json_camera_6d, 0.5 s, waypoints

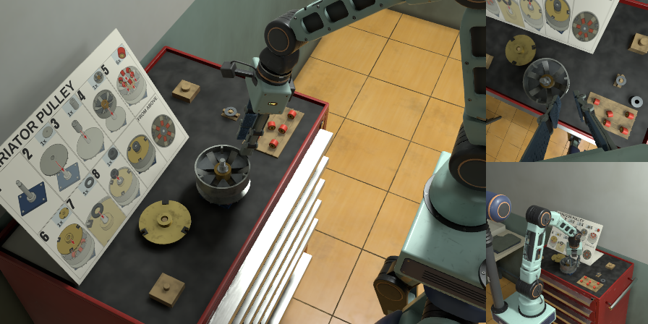R 7 -48 1293, -26 64 72, -17 -77 62, 32. Base. Camera 1085, 0 -62 -78
{"arm": {"position": [0.007, -0.048, 1.293], "rotation": [-0.949, -0.037, -0.314, -0.174, -0.769, 0.616], "gripper": 0.032}, "base": [0.000, 0.000, 0.000]}

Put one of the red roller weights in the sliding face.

{"arm": {"position": [0.049, -0.065, 1.341], "rotation": [-0.640, 0.173, -0.749, -0.686, -0.567, 0.456], "gripper": 0.032}, "base": [0.000, 0.000, 0.000]}
